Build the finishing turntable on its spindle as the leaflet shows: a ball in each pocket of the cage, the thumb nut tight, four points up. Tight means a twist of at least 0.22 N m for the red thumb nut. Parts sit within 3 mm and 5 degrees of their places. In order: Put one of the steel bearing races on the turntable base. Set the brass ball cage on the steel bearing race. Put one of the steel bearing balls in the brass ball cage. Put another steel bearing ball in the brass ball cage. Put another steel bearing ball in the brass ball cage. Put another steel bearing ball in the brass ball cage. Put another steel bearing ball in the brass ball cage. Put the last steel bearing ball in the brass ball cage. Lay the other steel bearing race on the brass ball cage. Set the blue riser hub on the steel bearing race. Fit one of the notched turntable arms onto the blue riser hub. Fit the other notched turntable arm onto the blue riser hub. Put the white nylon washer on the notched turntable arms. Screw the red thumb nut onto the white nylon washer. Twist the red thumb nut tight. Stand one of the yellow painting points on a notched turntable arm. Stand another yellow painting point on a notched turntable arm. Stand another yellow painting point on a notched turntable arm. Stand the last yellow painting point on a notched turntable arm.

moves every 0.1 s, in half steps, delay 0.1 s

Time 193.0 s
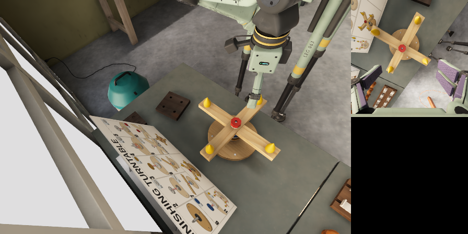C557 R540602333500600500528500596120e501568410

hold
hold
hold
hold
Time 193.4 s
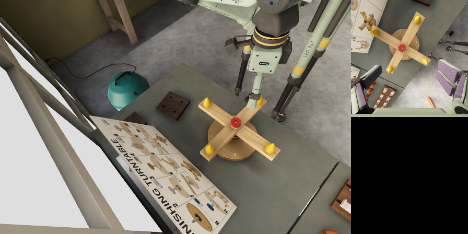C557 R540602333500600500528500596120e501568410

hold
hold
hold
hold
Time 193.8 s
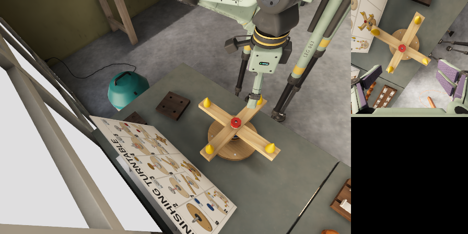C557 R540602333500600500528500596120e501568410

done
